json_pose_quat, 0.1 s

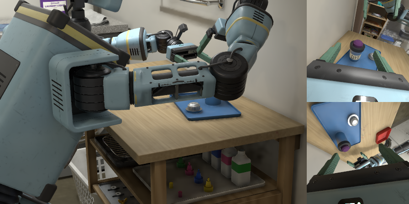R 576 -94 203, -15 61 -78, -94 16 30, 110. L 632 88 136, 7 -98 -21, -100 -7 0, 90. Base. Camera -386 -1380 543, 47 83 -30, 87 -50 -2
{"right": {"position": [0.576, -0.094, 0.203], "rotation": [0.133, -0.574, 0.748, 0.305], "gripper": 0.110}, "left": {"position": [0.632, 0.088, 0.136], "rotation": [0.430, 0.569, -0.530, 0.459], "gripper": 0.090}, "base": [0.000, 0.000, 0.000]}

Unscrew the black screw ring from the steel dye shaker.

{"right": {"position": [0.582, -0.063, 0.187], "rotation": [0.075, -0.541, 0.798, 0.256]}}
